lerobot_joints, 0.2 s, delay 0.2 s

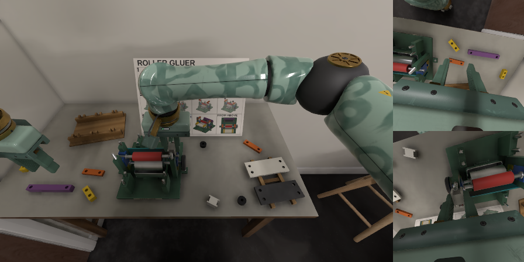R joints 101 0 -97 85 123 -101 117, 447 71 147, 1 0 -100, 0 100 0, 21. L joints 98 85 -85 131 130 -114 80, 358 361 192, 0 0 -100, 7 100 0, 38. Torso joints 283. Base. Head 0 49. Camera 167 0 536, 66 0 -75, 0 -100 0
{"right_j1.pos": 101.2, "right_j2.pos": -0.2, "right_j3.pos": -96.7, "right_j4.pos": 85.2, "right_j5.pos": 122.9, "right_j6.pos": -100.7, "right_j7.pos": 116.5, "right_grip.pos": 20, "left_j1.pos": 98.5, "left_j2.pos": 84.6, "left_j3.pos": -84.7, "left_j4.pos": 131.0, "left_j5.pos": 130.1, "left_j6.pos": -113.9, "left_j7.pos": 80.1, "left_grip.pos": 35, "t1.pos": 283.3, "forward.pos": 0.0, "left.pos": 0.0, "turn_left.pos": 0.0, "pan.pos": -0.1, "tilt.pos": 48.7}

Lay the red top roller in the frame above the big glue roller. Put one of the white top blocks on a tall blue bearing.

{"right_j1.pos": 99.0, "right_j2.pos": -0.4, "right_j3.pos": -97.7, "right_j4.pos": 84.6, "right_j5.pos": 120.2, "right_j6.pos": -99.2, "right_j7.pos": 115.8, "right_grip.pos": 0, "left_j1.pos": 98.4, "left_j2.pos": 84.4, "left_j3.pos": -84.7, "left_j4.pos": 130.8, "left_j5.pos": 130.1, "left_j6.pos": -113.9, "left_j7.pos": 80.0, "left_grip.pos": 35, "t1.pos": 283.1, "forward.pos": 0.0, "left.pos": -0.1, "turn_left.pos": 0.0, "pan.pos": -0.2, "tilt.pos": 48.7}
